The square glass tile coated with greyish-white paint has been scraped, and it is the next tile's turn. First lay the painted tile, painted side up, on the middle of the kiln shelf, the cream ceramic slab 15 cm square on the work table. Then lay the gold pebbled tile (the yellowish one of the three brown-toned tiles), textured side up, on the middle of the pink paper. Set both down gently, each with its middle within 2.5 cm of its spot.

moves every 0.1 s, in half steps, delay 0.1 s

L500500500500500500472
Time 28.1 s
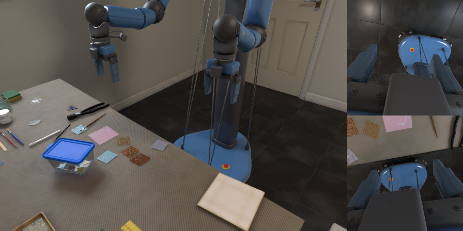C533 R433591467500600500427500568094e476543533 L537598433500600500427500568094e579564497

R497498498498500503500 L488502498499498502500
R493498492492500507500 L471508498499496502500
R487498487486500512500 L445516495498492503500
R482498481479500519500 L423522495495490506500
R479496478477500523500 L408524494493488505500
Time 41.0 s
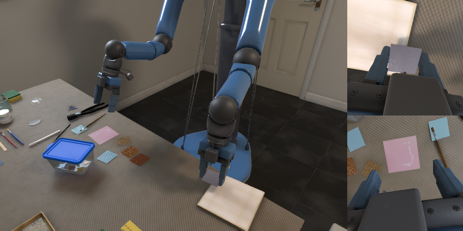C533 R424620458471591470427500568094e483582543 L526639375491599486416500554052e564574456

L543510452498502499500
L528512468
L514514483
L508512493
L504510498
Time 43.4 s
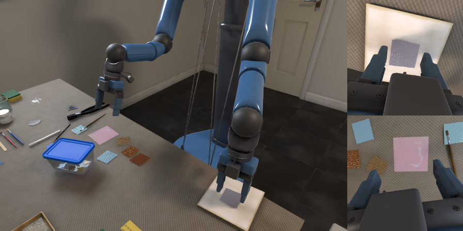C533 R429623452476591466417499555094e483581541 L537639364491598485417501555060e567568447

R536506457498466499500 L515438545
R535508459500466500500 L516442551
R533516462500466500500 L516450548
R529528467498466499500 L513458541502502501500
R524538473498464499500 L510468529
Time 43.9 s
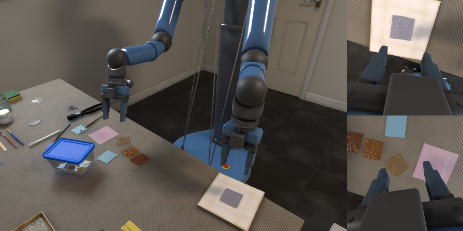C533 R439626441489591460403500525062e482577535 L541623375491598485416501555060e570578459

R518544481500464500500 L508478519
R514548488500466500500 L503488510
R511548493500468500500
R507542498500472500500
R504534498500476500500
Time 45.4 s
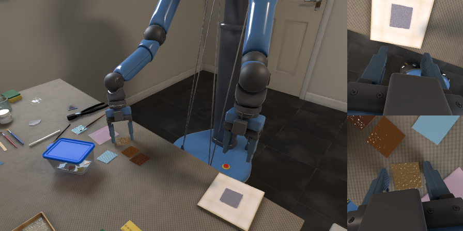C533 R445647436509591459402500480062e476567526 L542618380490598486417500556060e572580462

R500506500
R500506500
R500500500
hold
R500500500
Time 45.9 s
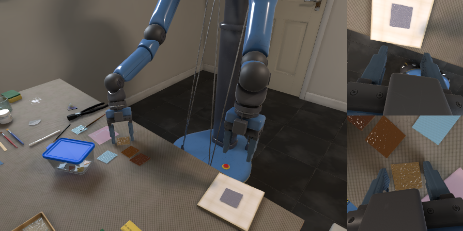C533 R445647436509591459402500480062e476567525 L542617380490598486417500556060e572580462

hold
hold
hold
R500500500500500500493
hold
R500500500498500499493
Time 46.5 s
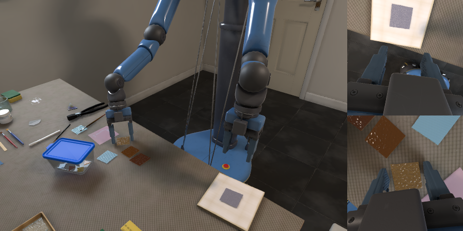C533 R444647435508591459402500480062e476567525 L542617380490598486417500556060e572580462

hold
R500500500500500500493
hold
R502500501500500500493
hold
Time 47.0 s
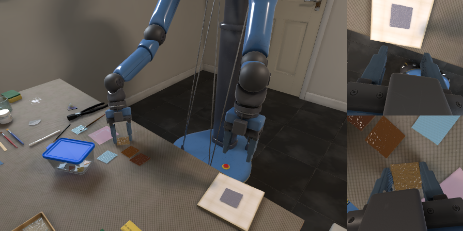C533 R444647435509591459402500480049e476567525 L542617380490598486417500556060e572580462

R500500500500500500493
hold
hold
R500492500
R498484503
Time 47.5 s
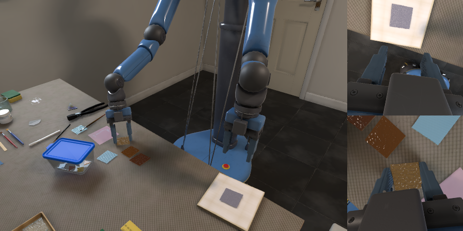C533 R445647436509591459402500480049e476567525 L542617380490598486417500556060e572580462

R483476509500504500500
R462472519500510500500
R437478531500514500500
R418490542500516500500
R418502539500516500500
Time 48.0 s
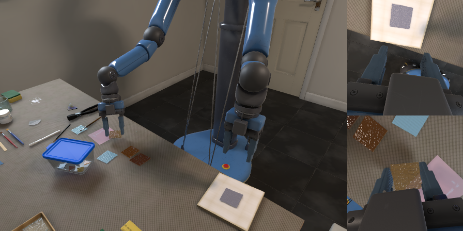C533 R434641441505591458401500488049e474570530 L542617380490598486417500556060e572580462

R434512532500514500500
R458516520500510500500
R478516511
R493514505
R499512502
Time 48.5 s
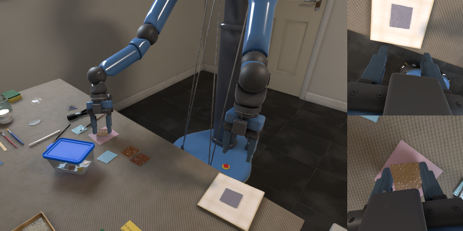C533 R421645447502591458400501497049e467567532 L542617380490598486417500556060e572580462

R500508500
R500506500
hold
R500500500
hold
hold
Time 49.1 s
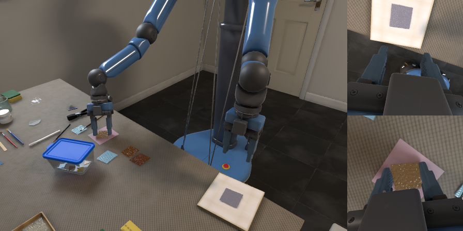C533 R421647447502591458400500497049e467566531 L542617380490598486417500556060e572580462

R500498500500500500510
R500498500500500500508
hold
hold
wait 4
R502492501
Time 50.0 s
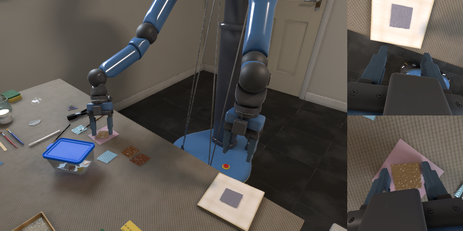C533 R421647447502591458400500497057e467566531 L542617380490598486417500556060e572580462

R502484501
R502472501
R503458505
R510446516
R517436526
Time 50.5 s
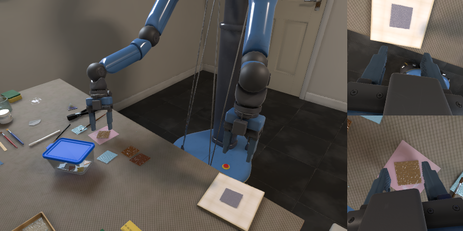C533 R422639448502591458400500497057e469570533 L542618380490598486417500556060e572580462

R526436538
R531442545
R528450542500500500500
R523458536
R517468526
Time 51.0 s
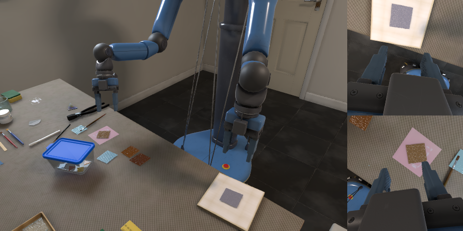C533 R428623459501591458400500497057e477580544 L542617380490598486417500556060e572580462

R512476517
R507488508
hold
hold
hold
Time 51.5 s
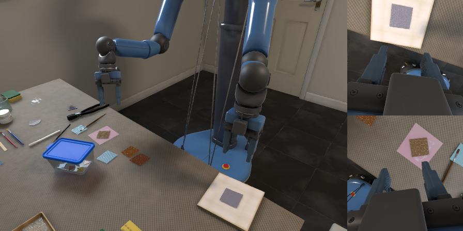C533 R431619462501591458400500497057e479583547 L542617380490598486417500556060e572580462

hold
hold
hold
hold
hold
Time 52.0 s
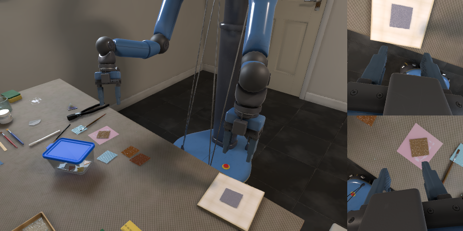C533 R431619462501591458400500497057e479582547 L542617380490598486417500556060e572580462

done
